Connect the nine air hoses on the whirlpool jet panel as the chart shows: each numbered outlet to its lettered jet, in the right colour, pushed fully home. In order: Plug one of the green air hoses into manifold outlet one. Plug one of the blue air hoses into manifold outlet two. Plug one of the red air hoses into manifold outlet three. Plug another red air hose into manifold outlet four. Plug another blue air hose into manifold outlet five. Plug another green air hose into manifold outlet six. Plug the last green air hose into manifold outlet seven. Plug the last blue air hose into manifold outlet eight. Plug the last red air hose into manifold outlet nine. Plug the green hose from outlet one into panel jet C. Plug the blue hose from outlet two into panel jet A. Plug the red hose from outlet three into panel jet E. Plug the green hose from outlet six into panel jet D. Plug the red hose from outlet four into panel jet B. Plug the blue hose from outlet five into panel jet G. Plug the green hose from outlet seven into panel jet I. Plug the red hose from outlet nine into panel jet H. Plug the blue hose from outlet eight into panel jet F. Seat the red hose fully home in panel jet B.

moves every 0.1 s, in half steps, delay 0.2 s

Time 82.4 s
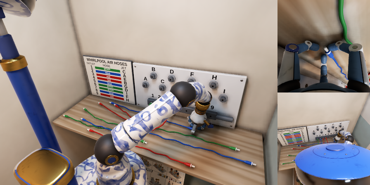C530 R566694460492598515400492500027t500479633i519511633m481511633e530591394

R500472500500506500500
R498468501497524502500
R497470502494542502500
R495474504493552500500
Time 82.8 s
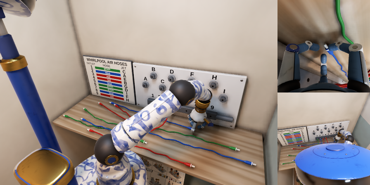C530 R566690460492599515400492505026t500479633i519511633m482510633e529590393

R496476501493556500500
R495478504493558500500
R495480504493560500500
R492480503494558499500
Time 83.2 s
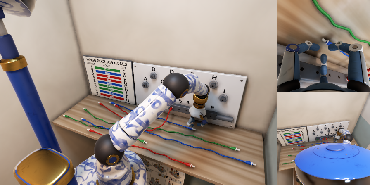C530 R565685461497599513411492544026t500479633i519511633m482510633e524583396

R491478504496558498500
R490478507496558498500
R489482508496558498500
R489484508498560497500
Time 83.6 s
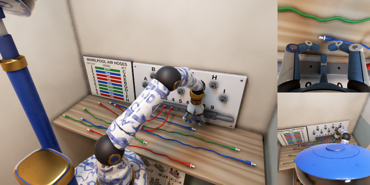C530 R564680462503599510439494579026t500479633i519511633m482510633e517578401

R489482508499560496500
R486482508499558496500
R484486509499558496500
R484486509501560494500
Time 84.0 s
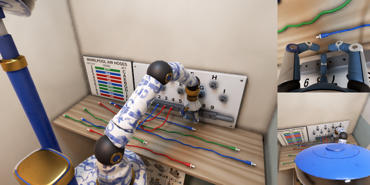C530 R561676464509599506481496598026t500479633i519511633m482510633e510574406

R485486511502558493500
R483492510504558495500
R483498510504556495500
R489506508504540495500
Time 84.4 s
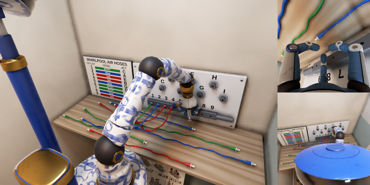C530 R558673466514599503525494597026t500479633i519511633m482510633e502571411

R494510505502524496500
R498508501
R498502501500502500500
R500500500
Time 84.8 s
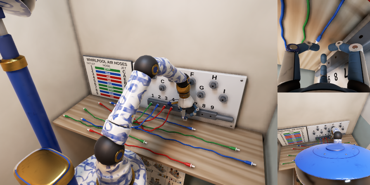C530 R556675467518598501550491586026t500479633i519511633m482510633e498571415

R500500500500500500500
R500502500
R496514498
R493528498
R492548499
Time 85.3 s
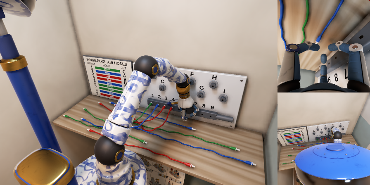C530 R555675467518598500550491586026t500479633i519511633m482510633e498572415

R493564498
R497564500
R499556498
R499540498
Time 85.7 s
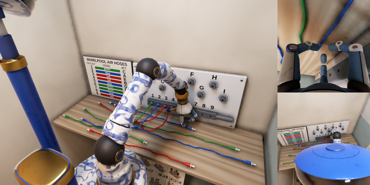C530 R554687467517598500550491586026t500479633i519511633m482510633e499575418

R499522498
R500510500
R500502500
hold
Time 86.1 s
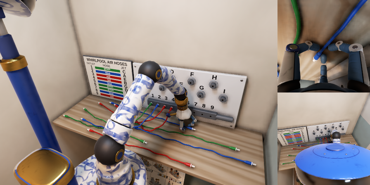C530 R554695467517598500550491586026t500479633i519511633m482510633e501580421

Rt500502500i498499500m503499500
Rt500504500i496498500m505498500
Rt500504500
Rt500504500i496498500m504497499
Rt500503501i496498501m504497500
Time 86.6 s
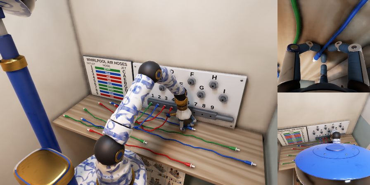C530 R554695467517598500550491586022t500481632i517510632m484510633e501580421

Rt500503500i496498500m504497500
Rt500504500i496497500m504498500
Rt500504500i496497500m505497500
Rt500505500i496497500
